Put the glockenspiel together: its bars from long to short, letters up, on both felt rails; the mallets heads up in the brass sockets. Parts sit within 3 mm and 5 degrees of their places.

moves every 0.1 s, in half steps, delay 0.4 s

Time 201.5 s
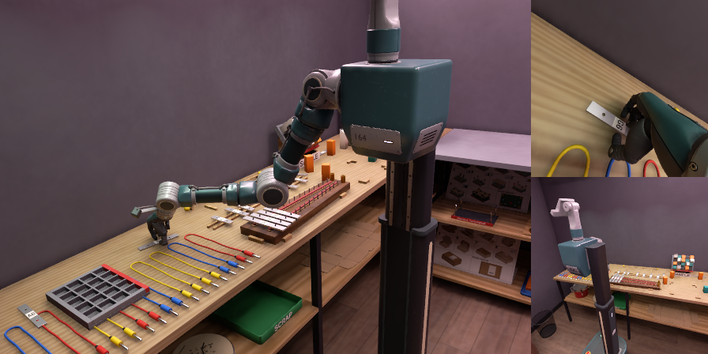C520 R400667566500600500437500578019t516524607i517570608m507543574r490540566l479539559e500616546

R502498501t501505500i501495500
R501500503
Ri501495500
Ri500495500
Rt500501500i500495500
Rt500502500i500495500
R503496499t500500499i500499499
R503488499t500503498i501497498m500500499r500500499l500500499
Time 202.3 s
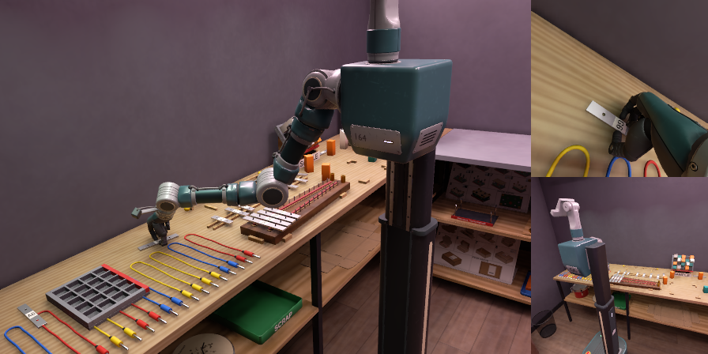C520 R400668567500600500437500578011t517528607i518565608m507543574r490540566l479539559e500616546

R503480499t500505497i501495497m500500497r500500497l501500497
R505466504500498500500t500503498i500497498
R508456513499494502500t501505498i501494498m500500497r500500497l501501497e504496525
R514456533499484502500i501493497m500500497r500500497
R520466550500474500500t500506498i501492497m500500497l500500498
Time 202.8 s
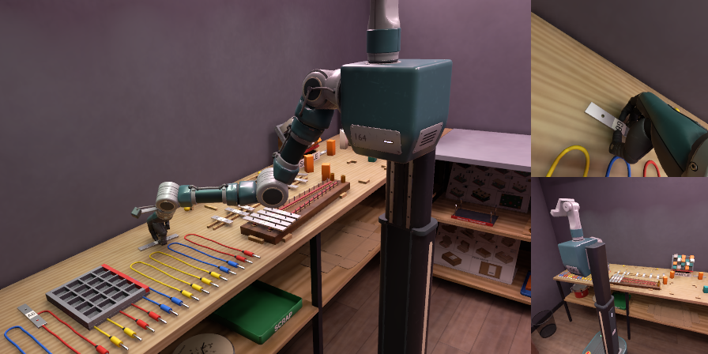C520 R400666567500600500437500578009t517529607i518562608m507543573r490540565l478539559e500616546

R529474561500468500500t500507497i502491496m500500497r500500497l500500498
R535474563500464500500
R543476562500462500500m500500497r499501497l500501498
R549478558500462500500
R556480552499462502500
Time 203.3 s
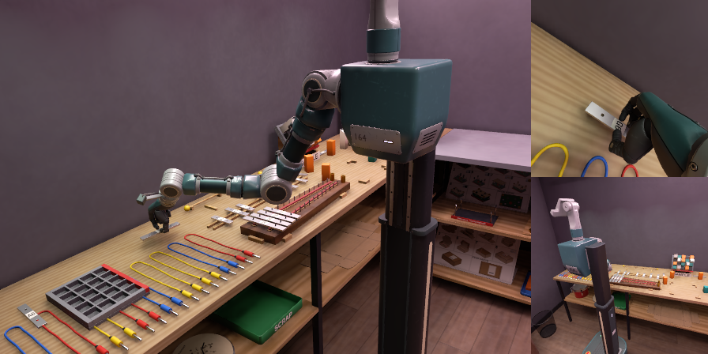C520 R403657574500600500427500569008t518530607i518562608m507543568r491540560l479539555e506615557

R560482547499462502500t500508496m500501498r500501499l500501499
R568484541500462500500
R572484536500462500500
R576484531498462499500m500501499r500501499l500501499
R582486527498462499500
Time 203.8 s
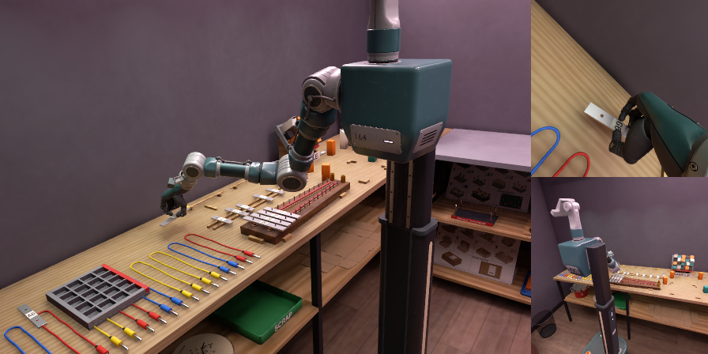C520 R415652589500600501408500540008t518529607i519562608m507543565r490541557l478540552e522612574

R586486522500462500500
R589488517500462500500
R593488512500460500500
R597490509500460500500
R599492504498462499500
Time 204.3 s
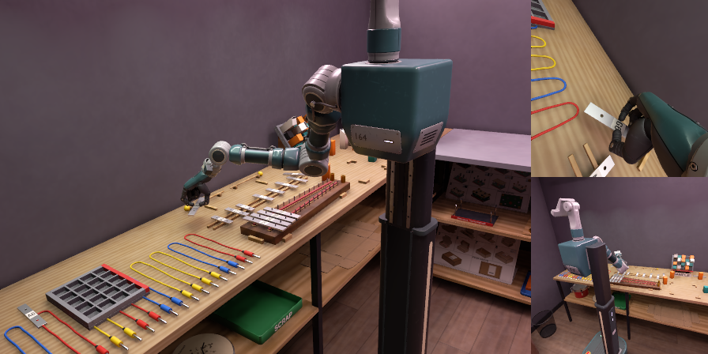C520 R434649598500600500400500506009t518530607i519562608m507545562r490542556l478542551e543605586

R603492499498462499500
R606492494500462500500e569486485
R607494492501462498500e566500471
R609496486499460497500e563494474
R610498484499460497500
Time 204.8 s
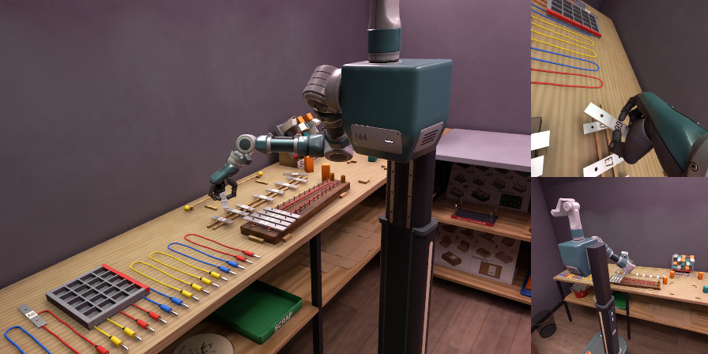C520 R459646600499600500404500472009t518530607i519562608m507545562r490542556l478542551e564596590

R609500482501462498500
R607500479500464500500e558484468
R597504479498466499500e550488467
R583508481499472497500e542472483
R563516484499478497500e533460501
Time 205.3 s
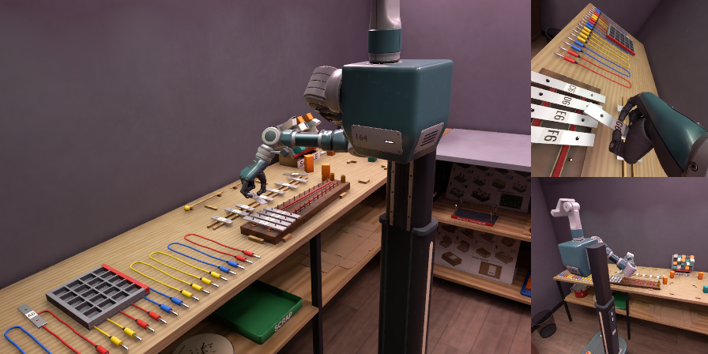C520 R487645598499600501420500441009t518530607i519562608m507545562r490542556l478542551e582592583

R545520488501484498500e524460511
R522520493e510474512
R508516494e500486511
R501510496e497494508
R501504498
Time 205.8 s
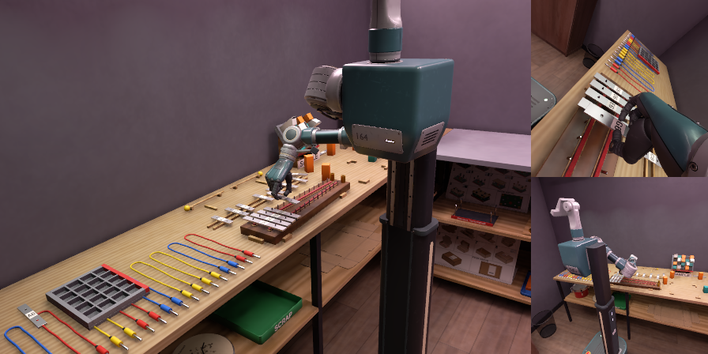C520 R509647594499600500437500422009t518530607i519562608m507545562r490542556l478542551e593584579

hold
R499500497
hold
hold
hold
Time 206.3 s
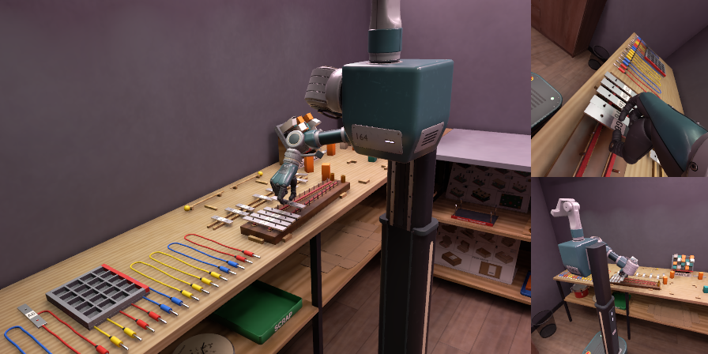C520 R511650594500600500439500421009t518530607i519562608m507545562r490542556l478542551e594582580

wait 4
R498500495
hold
hold
hold
R499500497498498499500e493508502
R498502495497498497500e487516500
R494506494496498494500e483522500
R493508495496498494500e480522501
R495514496498498495500e481522500
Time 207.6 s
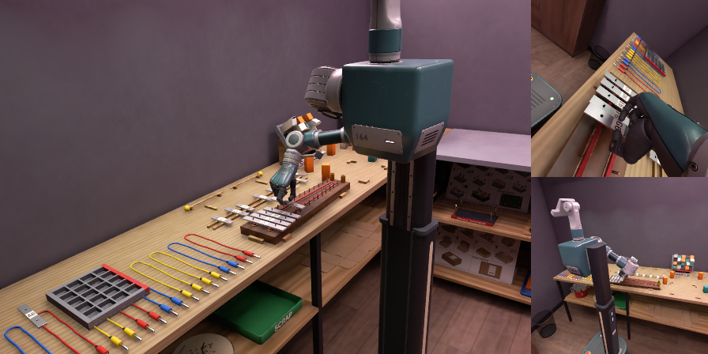C520 R510650593500600500439500421009t518530607i519562608m507545562r490542556l478542551e593583580

R497520497497498497500e483526494
R498522495499500497500e484526490
R499518496e490524488
R499512497
R499512497
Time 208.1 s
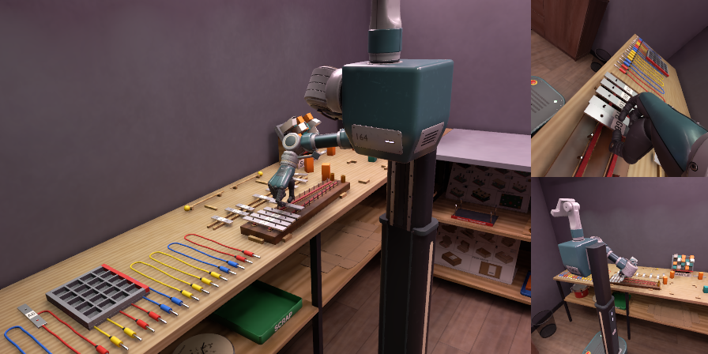C520 R509653593504600497440500420009t518530607i519562608m507545562r490542556l478542551e589589579

hold
hold
hold
hold
hold
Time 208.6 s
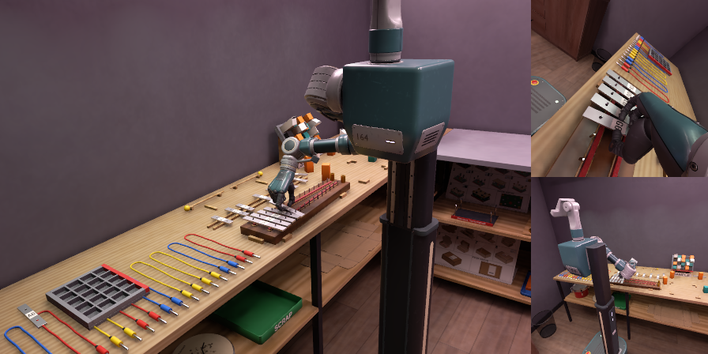C520 R509656593505600496440500420009t519530607i519562608m507545562r490542556l478542551e588592578

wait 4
R499500497
R499494497
R500486500497502497500
R500480500496502494500
R499482502494504492500
R497490501493504491500
R497494501493504491500
R497494501493504491500
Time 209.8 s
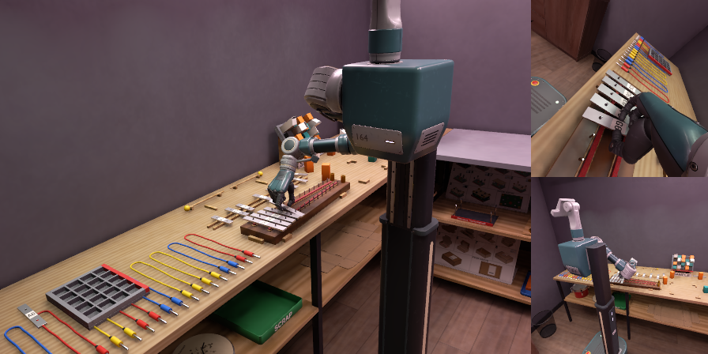C520 R509654593506600495440500420009t519530607i519562609m507545562r490542556l478542551e588591579

R499494502494504492500
R500496500496502494500
hold
R499498497499500497500
hold
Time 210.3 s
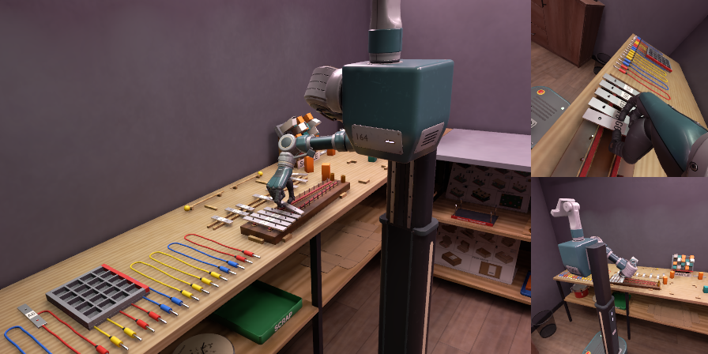C520 R510652593514598488437500422009t519529608i519562609m507545562r490542556l478542551e585590582

hold
hold
hold
hold
R498498499499500497500
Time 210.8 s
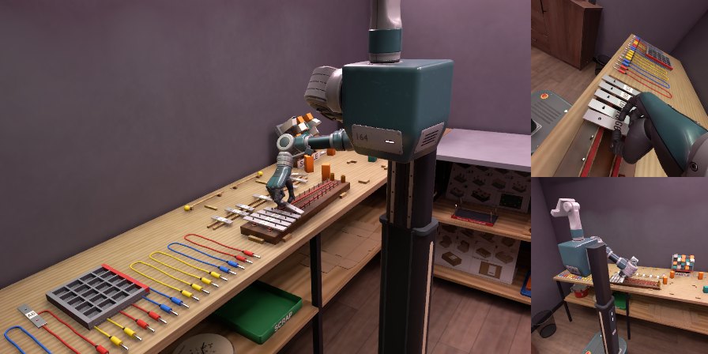C520 R510652593517598486436500423009t519529608i519562609m507545562r490542556l478542551e585590583

R498498499498500495500
R498496499496500492500
R498496499494498487500
R496494499492498487500
R496496499492496487500
R499496497492498487500
R499498497494498487500
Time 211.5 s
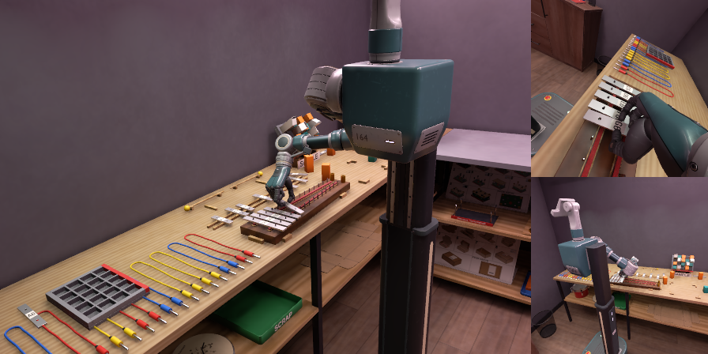C520 R510652593522596484437501422009t519529608i519562609m507545562r490542556l478542551e582589585

R499498497495498490500
R499498497496498494500
hold
R501498496499500497500
hold
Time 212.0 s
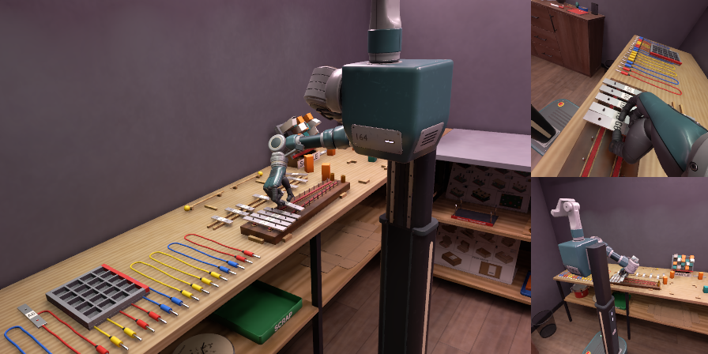C520 R509651593533592478439503421009t518530608i519562609m507545562r490542556l478542551e577588590

hold
R499500497
hold
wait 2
R499500497501500498500
R499500497499500496500
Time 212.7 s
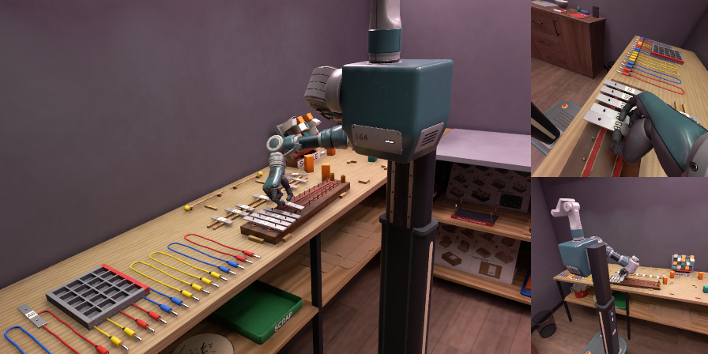C520 R510651593535591477439503421009t518530608i519562609m507545562r490542556l478542551e576588590

R499502496498498493500
R499504496498498493500
R499506497498498493500
R499506497498500493500
R499512496498500493500
R501518496
R501520498499500497500
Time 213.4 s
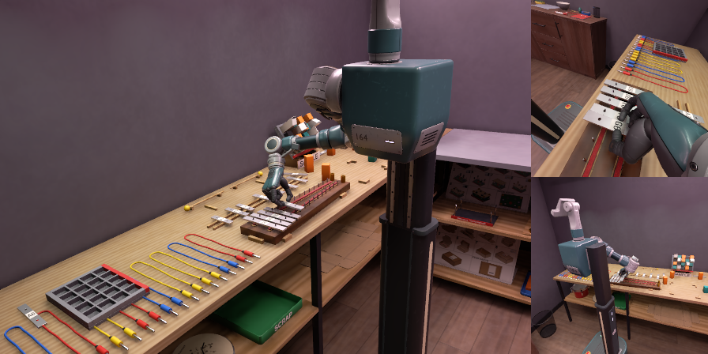C520 R510652593539589476440505420009t518530608i519562609m507545562r490542556l478542551e573588592

R501516498
R499510497
R499506497
hold
hold
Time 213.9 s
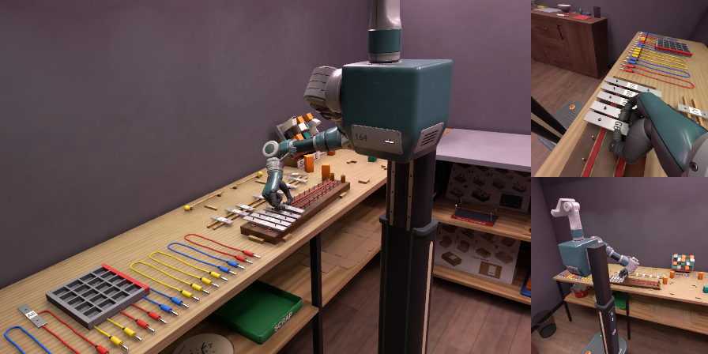C520 R510656593543587475440507420009t518530608i519562609m507545562r490542556l478542551e570590592

R501504498t500508495i500493497r500501500
hold
hold
hold
Rt501506497i501494498
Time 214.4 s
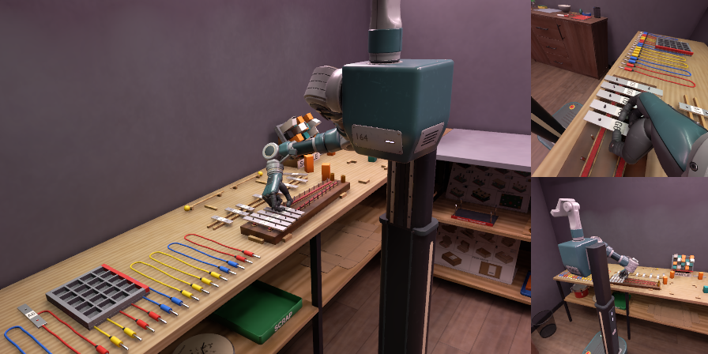C520 R510656593543587475440506420009t518529608i519561608m507545562r490543556l478542551e570590592

R500504500t500502499i500498500
Rt500499500i500501500
Rt500498500i500502500
R501502498t500498500i500503500
Rt500497500i499504501
Ri499504501
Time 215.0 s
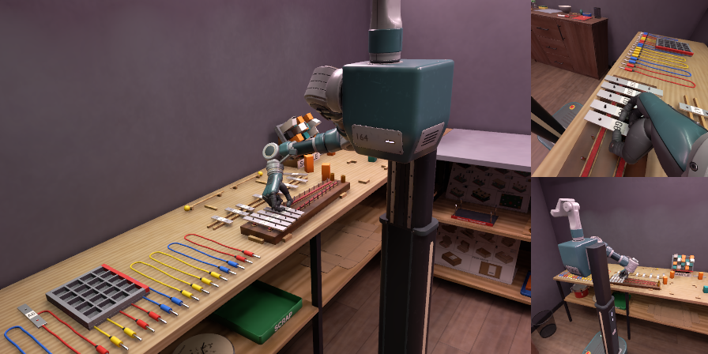C520 R510656593543587475441506420010t518529608i518561608m507545562r490543556l478542551e570590592

R501492496t499496500i498509501m500499504r500498503l500498503
R502482494t499497499i498510501m500498507r500499503l500499503
R502466494t499499499i498509501m500498507r500498506l501498505
R501458496i499502500m499500506r500499504l501499504
R499464497i500498500m499501505l500500503
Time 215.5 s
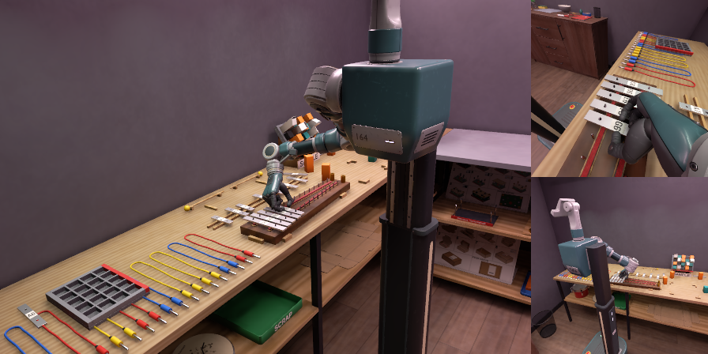C520 R510657593543587475440506420014t518525608i518564607m507545563r490543556l478542551e570590592

R499476497r500500502l500500502
R499486497m500500502r500500502l500500502
Ri500499500r500500502
Rr500500502
Rl501500501
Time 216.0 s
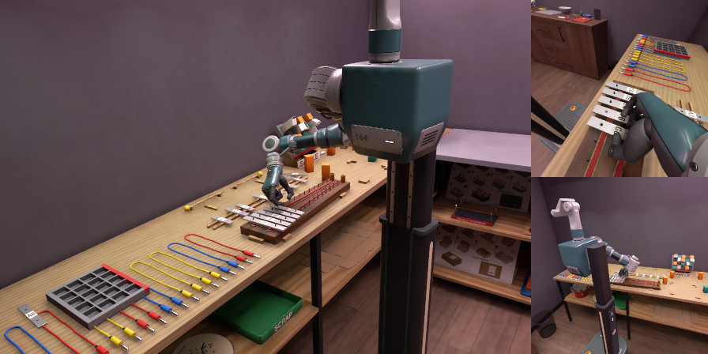C520 R510649593543587475440507420019t517524607i517572608m506544573r490541562l478540557e573587593

B501500500
Rl501499501 B505500501
B513501503
B523502505
B532503508
B541504510
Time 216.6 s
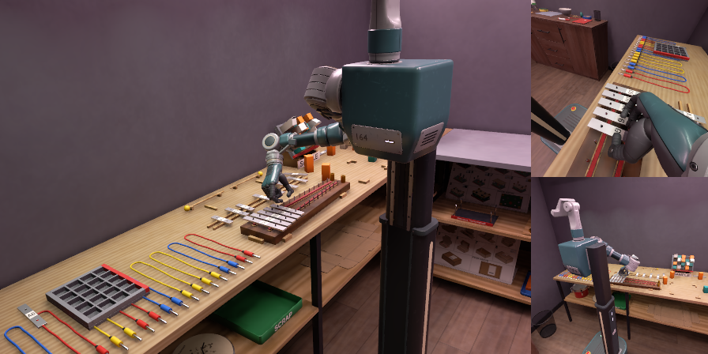C520 R510648593543587475440507420018t517524607i517570608m506544574r490541565l479540559e572587593

R499500496 B548505512
B555505513
B560506514
B565506515
B568507516
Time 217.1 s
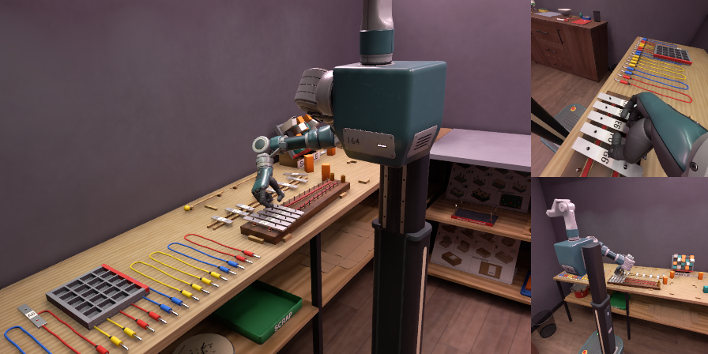C520 R497648580544587476442507419018t517524607i517570608m506544574r490541566l479539560e558587579

B570507517
B570507517
B569506516
B567506516
B564506515
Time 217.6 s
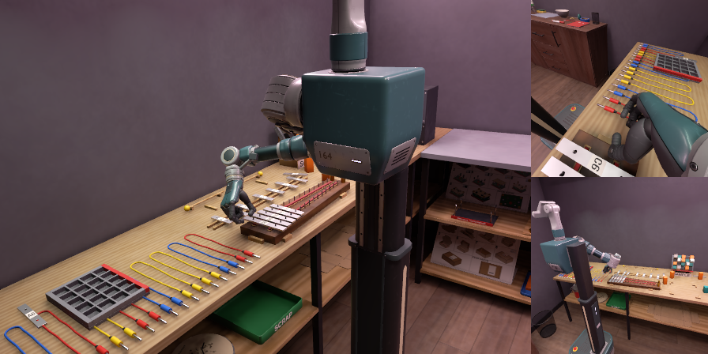C520 R472648550545587478447507416018t517524607i517570608m506544574r490541566l479539560e532587553

B560506514
B554506513
B547505511
B539504510
B531502507
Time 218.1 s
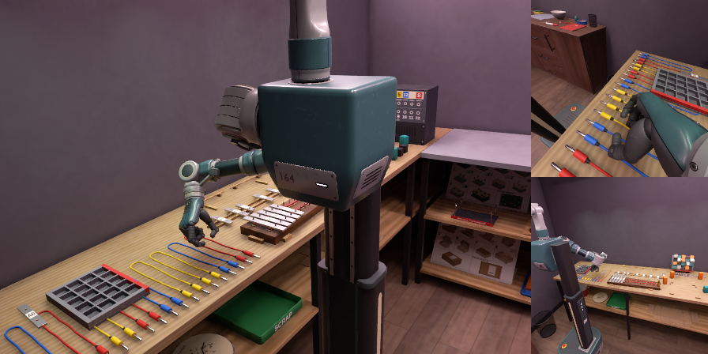C520 R446648518546587481452507413018t517524607i517570608m506544574r490541566l479539560e506587524

B522502505
B513501503
hold
hold
hold
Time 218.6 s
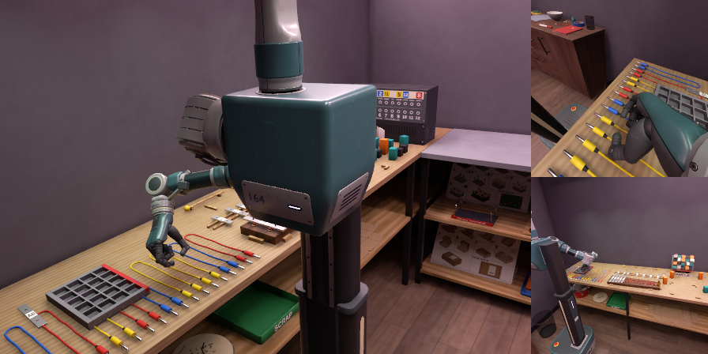C520 R431648496547587483455507411018t517524607i517570608m506544574r490541566l479539560e493587507

hold
hold
hold
hold
hold
